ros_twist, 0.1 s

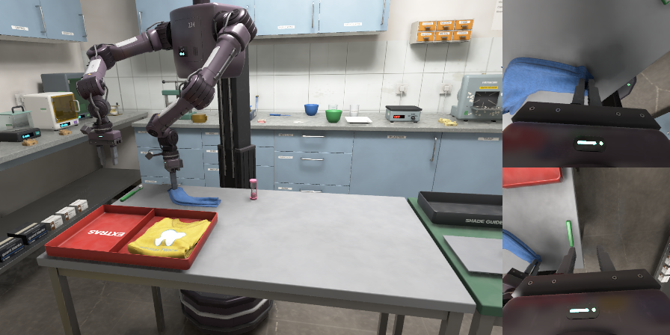R 468 -133 152, 0 0 -100, 51 -86 0, 40. L 268 -6 16, 7 14 -99, -41 -90 -16, 6. Base. Camera 975 1063 509, -71 -63 -32, -66 75 -2

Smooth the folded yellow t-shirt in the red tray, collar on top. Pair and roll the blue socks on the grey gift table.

right_twist: {linear: {x: 0.000, y: 0.000, z: 0.000}, angular: {x: 0.00, y: 0.00, z: 0.00}}
right_gripper: {position: 0.040}
left_twist: {linear: {x: 0.003, y: 0.008, z: -0.004}, angular: {x: 0.00, y: 0.00, z: 0.00}}
left_gripper: {position: 0.007}
cmd_vel: {linear: {x: 0.000, y: 0.000}, angular: {z: 0.00}}
